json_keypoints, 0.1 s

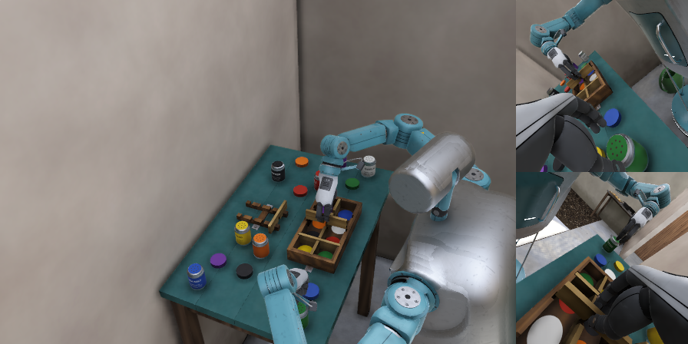R 467 -60 937, 1 1 -100, -16 99 1, 4, tips 15 37 124, 21 55 125, 4 56 125. L 372 266 947, 0 0 -100, -26 97 0, 56, tips 15 -11 124, 21 -83 126, 4 -83 125. Base. Camera -55 914 2004, 49 -61 -62, -82 -57 -8
{"right": {"points": [465.3, -60.9, 1057.4, 468.8, -71.9, 937.4, 465.0, -48.0, 937.5], "thumb": [14.7, 36.7, 124.0], "index": [21.1, 55.5, 125.1], "middle": [3.8, 56.2, 125.1]}, "left": {"points": [372.0, 265.4, 1067.0, 362.2, 302.6, 947.0, 382.0, 228.7, 946.9], "thumb": [15.5, -11.2, 124.5], "index": [21.0, -82.6, 125.6], "middle": [4.2, -82.8, 125.4]}, "base": [0.0, 0.0, 0.000]}

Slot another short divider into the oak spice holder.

{"right": {"points": [461.5, -61.4, 1055.4, 467.9, -70.1, 935.4, 464.9, -50.4, 935.5], "thumb": [16.8, 49.1, 119.7], "index": [20.5, 47.6, 122.1], "middle": [4.1, 52.6, 123.3]}, "left": {"points": [372.0, 265.4, 1067.0, 362.1, 302.8, 947.0, 382.0, 228.5, 946.9], "thumb": [15.4, -10.8, 124.5], "middle": [4.2, -82.5, 125.3]}, "base": [-0.1, 0.0, 0.000]}
